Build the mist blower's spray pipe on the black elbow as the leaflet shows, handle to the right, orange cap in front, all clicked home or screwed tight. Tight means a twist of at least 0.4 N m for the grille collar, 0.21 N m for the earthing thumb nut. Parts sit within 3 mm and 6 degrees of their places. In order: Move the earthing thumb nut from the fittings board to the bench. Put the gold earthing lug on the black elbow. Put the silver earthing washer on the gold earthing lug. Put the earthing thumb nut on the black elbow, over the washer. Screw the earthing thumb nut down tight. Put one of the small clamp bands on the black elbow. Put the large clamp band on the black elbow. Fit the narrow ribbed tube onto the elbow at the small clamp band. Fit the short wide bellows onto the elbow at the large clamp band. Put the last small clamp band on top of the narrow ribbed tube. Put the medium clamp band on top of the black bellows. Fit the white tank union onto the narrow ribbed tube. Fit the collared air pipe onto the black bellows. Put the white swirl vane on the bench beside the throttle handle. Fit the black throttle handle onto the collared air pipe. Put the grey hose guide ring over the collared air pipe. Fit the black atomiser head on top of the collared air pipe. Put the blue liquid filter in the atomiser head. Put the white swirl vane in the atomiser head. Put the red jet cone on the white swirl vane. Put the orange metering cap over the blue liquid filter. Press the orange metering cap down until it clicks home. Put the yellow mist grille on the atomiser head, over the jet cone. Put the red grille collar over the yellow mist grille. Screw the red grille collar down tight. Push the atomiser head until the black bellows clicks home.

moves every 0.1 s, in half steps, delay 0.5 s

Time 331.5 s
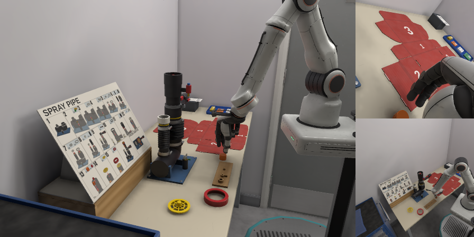C518 R552631541499600504487495599041t521536677i533598678m509597678r486557594l470555584e608476519

hold
hold
Rt500504500i500496500m500498500
Rt500506500i500494500m500496500
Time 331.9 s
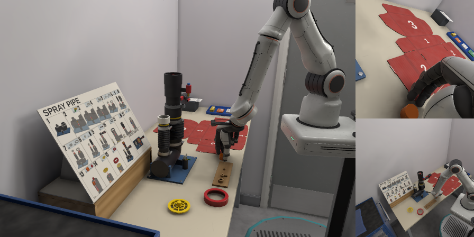C518 R552640541499600504487495599041t521536677i533598678m509597678r486557594l470555584e600481516

Ri500494500m500496500
Rt500505500i500494500m500496500
Rt500504500i500494500m500496500
Rt500504500i500494500m500496500
Rt500500499i500498499m500496500
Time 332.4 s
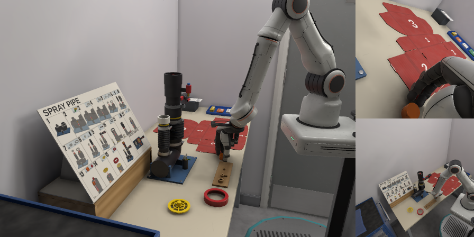C518 R552641541499600504487496599039t521536677i533597678m509597678r486557594l470555584e599482516

Rm500496500
Rm500499500
Rt501515497i499492498m500496498r500500498l501500499
Rt502527493i498487497m500491496r500500496l501501496
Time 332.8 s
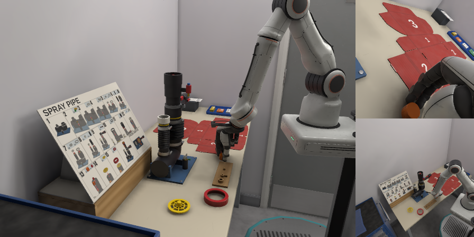C518 R552641541499600504487496599027t521542677i533589679m508591678r486557594l470555584e599482516

Rt502524494r500500496
Rt503525492i498486495m500489495r500500496l501501496
Ri498486495r500500496l501501497
R501498502t503525492r500501496l501501497
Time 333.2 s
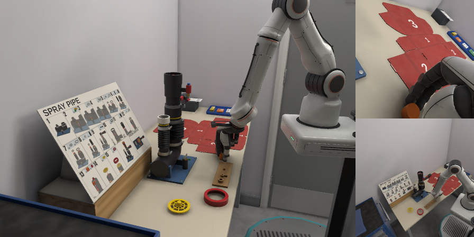C518 R552641541499600504487496599026t521541676i533587678m508588678r486557594l470555584e599482516

R501484502t503526491m499489495r500501496l500501497
R501468502
R503462501t503528491i497486495m499488495r499501496l500501497
R502466499t503528490i497485495r499501496l500501497
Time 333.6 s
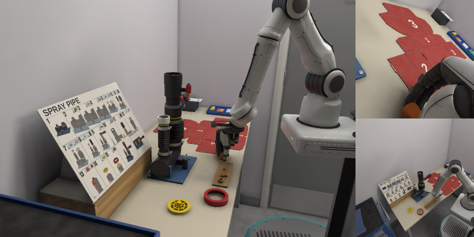C518 R552641541499600504487495599021t521544676i534586678m509588677r486557588l470556579e599482516

R502480499t504530489m500487494l500501497
R501492502t504531489i497484494r500502498l500501498
Rt504532488i497483494m500485494
Rr500502499
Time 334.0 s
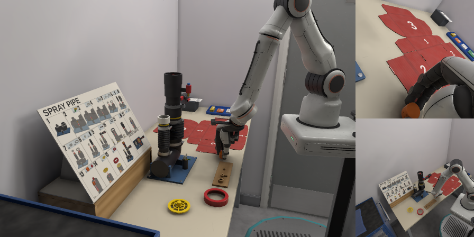C518 R552637541499600504487495599021t521544676i534586678m509587677r486558584l470558576e602480517

R500496500
R500476500
R496452499500502500500
R490426497500506500500
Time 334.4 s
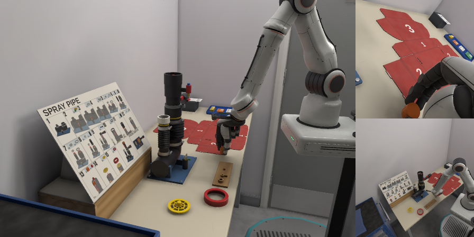C518 R553633541499600504487495599021t521545676i534586678m509588677r486559580l469559573e606477518

R484406497499510498500t505535486i496481493m499484492
R482392496501512497500
R479382495501512497500t505535487
R481382494501512497500t504535487m499484493
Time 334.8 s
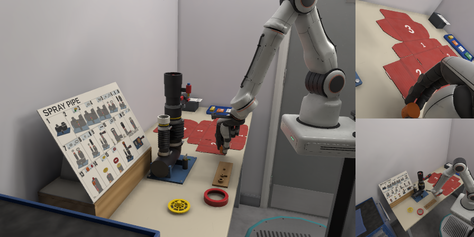C518 R552631541499600505487495599020t521545676i534586678m509588677r486561580l469559572e608476519

R479378495502512499500
R479378495501512497500
R479382495501512497500
R477380496499512498500
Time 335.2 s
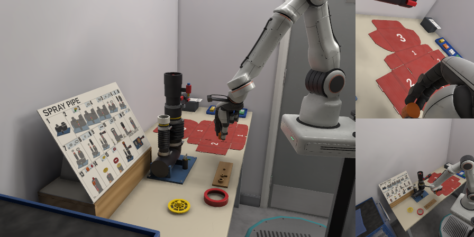C518 R549608540500600505495495600020t522545676i534586678m509587677r486561580l469559572e624469523

R472384493501512497500
R452396490501512497500
R430410483501512497500
R411424477502514499500
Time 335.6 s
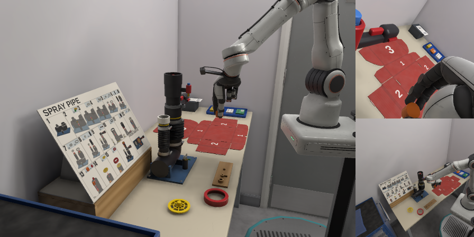C518 R545585539501600506503494600020t522545676i533586678m509587677r486561580l469559572e631466526

R401436474502512499500
R406450475501510497500
R418464479500510500500
R451498488
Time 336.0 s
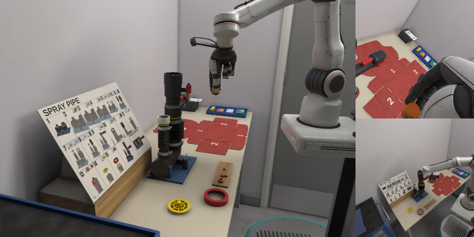C518 R538560537502600506512494599020t522545676i533586678m509587677r486561580l469559572e632466526

R480526497
R496524501501500502500
hold
hold
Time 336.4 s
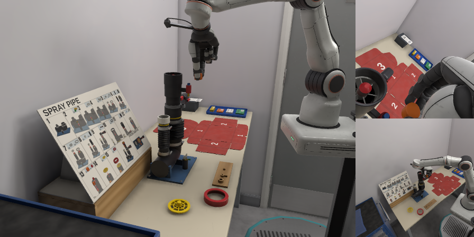C518 R518545532505600506521493597020t522545676i533586678m509587677r486561580l469559572e612473521

hold
R500508500498500501500
R499518498
R502524499498500501500
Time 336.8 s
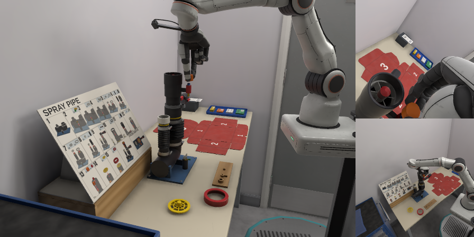C518 R511547530505600506524493597020t522545676i533586678m509587677r486561580l469559572e605478519

R504520499
R503510501
hold
hold
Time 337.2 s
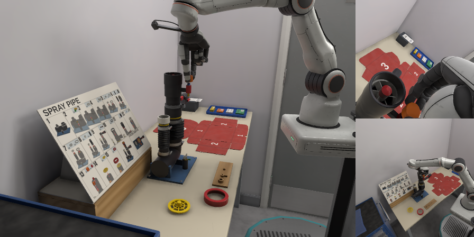C518 R510549530505600506524493597020t522545676i533586678m509587677r486561580l469559572e605478519

hold
hold
hold
R503498503
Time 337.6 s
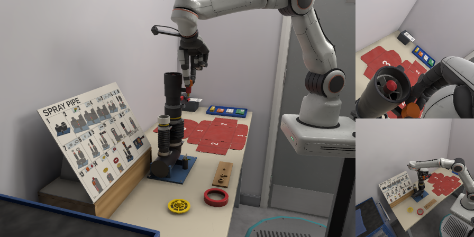C518 R510553529504600505524494597020t522545676i533586678m509587677r486561580l469559572e604478519

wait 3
R503502503
R503504503
R503502501
hold
hold
R503498503
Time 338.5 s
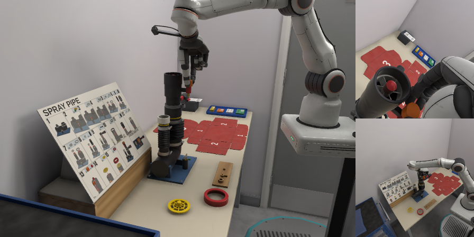C518 R510553529504600505524494597020t522545676i533586678m509587677r486561580l469559572e604478519

Rt503527491i498486495m499488495
Rt501509498i499495499m500496499
Rt500499500i500501500m500501500
Rt500499500m500501500
Rt500499500i500502500m500502500
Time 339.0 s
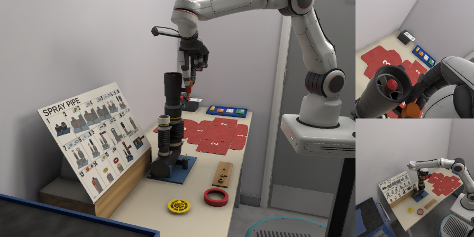C518 R510553529504600505524494597020t522545676i533586678m509587677r486561580l469559572e604478519

Rt500499500i500502500m500502500
Rt500495500i499507500m500506500r500499502l500499502
Rt500490500i500512500m500511500r500496504
Rt500492500i500509500m500508501r500498508l501497507
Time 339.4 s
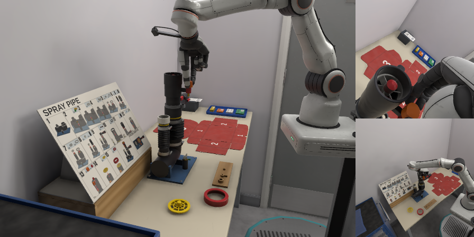C518 R510553530504600505524494597023t522543677i534587678m509588677r486561580l469559572e604478519

Rt500496500r500499506l501499504
Rr500500504l501498507
Rr500500503l501499506
R503496501t500501500r500500503
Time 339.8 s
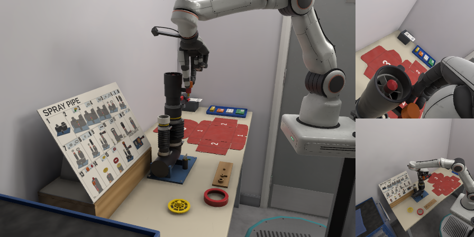C518 R510553530504600505524494597029t521540677i534590678m509592677r486560580l469559573e604478519

R503484501r500500503
R503472501r500500503l500500501
R504478501r500500503
hold
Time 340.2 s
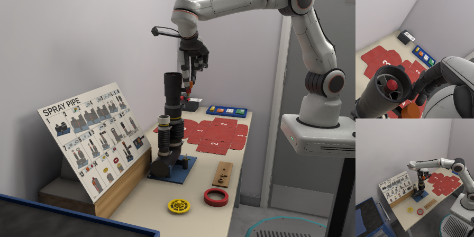C518 R510553530504600505524494597045t521533677i534599678m509600678r486558588l469557579e604478519

hold
hold
hold
R503476503t500495500i500505500m500505500
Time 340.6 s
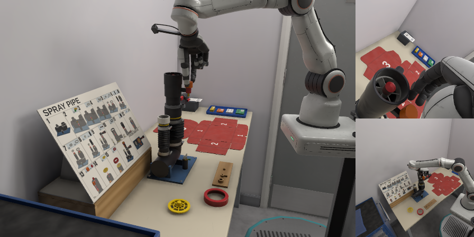C518 R510550529504600505524494597045t521534677i534599678m509600678r486557592l470556584e604478519

R501454504500498500500t500489500i500511500m500510500
R501442504500488500500t500485500i500515500m500515500
R497446503503476501500t500487500i500513500m500513500
R493466505506460504500t500492500
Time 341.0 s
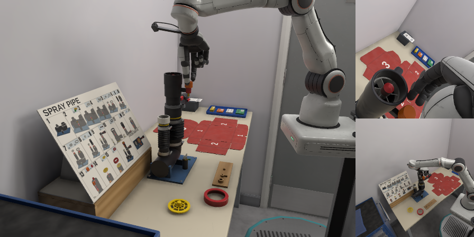C518 R510550529504600505524494597045t521534677i534599678m509600678r486557594l469556584e605478519

R491488505506448506500
R491500505506444506500
R492500507505442507500
R492500507505442509500
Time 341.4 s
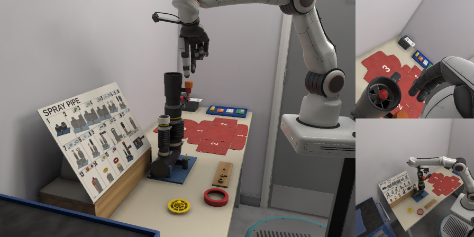C518 R510541530504600506518494598070t521521677i534612678m509613678r486557594l469556584e606477519

R492498507505444509500
R490500508505444509500
R490500508505442509500
R492500507505442509500
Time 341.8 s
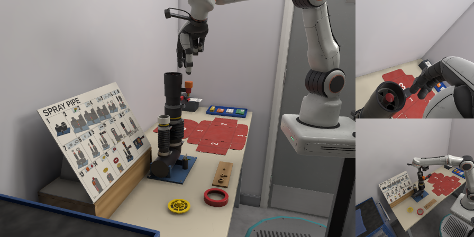C518 R507538531498599511479489597080t521516677i534617678m509618678r486557594l469556584e617471521

R493498509505444509500
R493500509505450509500
R493500509503456508500
R494500506502466506500
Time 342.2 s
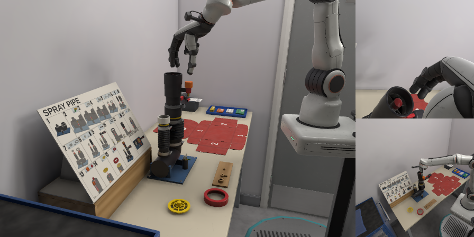C518 R504538532489599513441483579081t521516677i534617678m509618678r486557594l469556584e632466526

R496498506502476506500
R499498504499488504500
R501496504499496503500
hold
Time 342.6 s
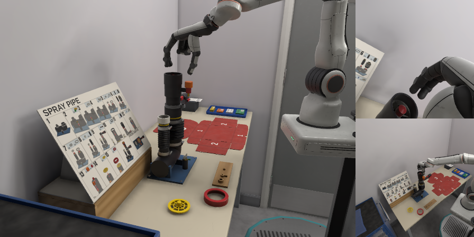C518 R501539534480597512416477548081t521516677i534617678m509618678r486557594l469556584e644464530

hold
R503500501
hold
R503510501
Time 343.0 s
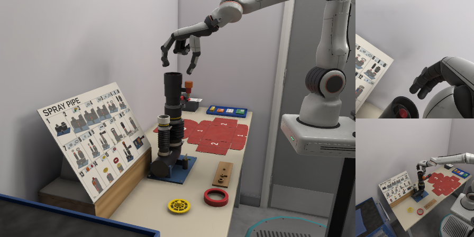C518 R500538534476597509410474535081t521516677i534617678m509618678r486557594l469556584e648464531

R502526499
R502538499500498500500
R502534499501498502500
R503526501
R503522501
R501526502m500499500
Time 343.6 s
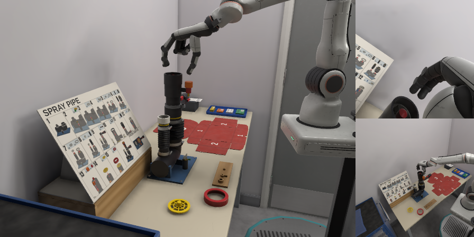C518 R500539534476597509410474535081t521516677i534617678m509618678r486557594l469556584e648464531

R499532504
R499532504t500498500
R499532504
Rm501497501
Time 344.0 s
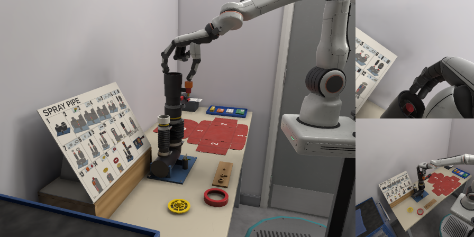C518 R500545534475596510410473534081t521516677i534617678m509618678r486557594l469556584e647464531

hold
Rm501496501
R499534503t499497501
R499538503
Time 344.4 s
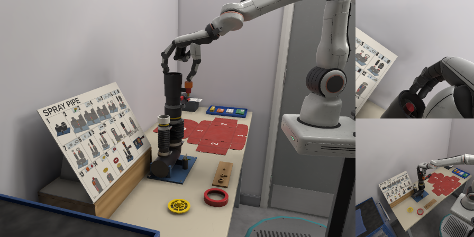C518 R500545534474596509410473534081t522517676i534617678m509620677r486557594l469556584e646464531

R501544502m500495502
R499548504
R499554504
R499558504m501494501
R498560505t500496500m501493501
hold
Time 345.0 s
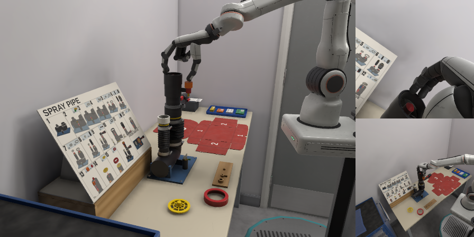C518 R500545534474596509410473534081t522516677i534617678m509620677r486557594l469556584e646464531

Rt500495500m501492501
R499560504t500495501
Rm501492501
R499556504
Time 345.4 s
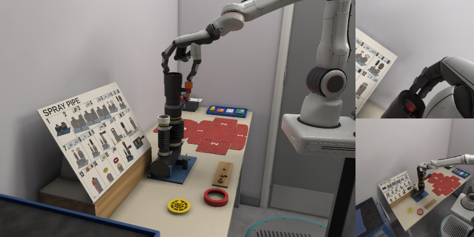C518 R500545534474596509410472533081t521517676i534617678m509620678r486557594l469556584e646464531

R498548505498500494500m501491501
R498540505497500492500
R499534504t501495501m501491502
R501524502497500492500m501491502
R503516501
R503506501
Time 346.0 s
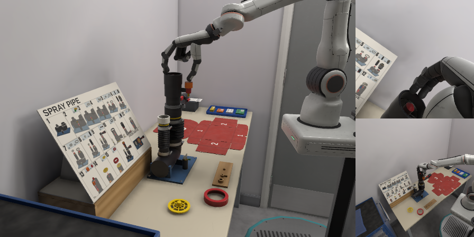C518 R500545534474596509410472533081t521516676i534617678m509620677r486557594l469556584e646464531

R502498499t500502500m500493501
R502486499t500504499m500494500
R503476501m500497499
R503466501m499504499
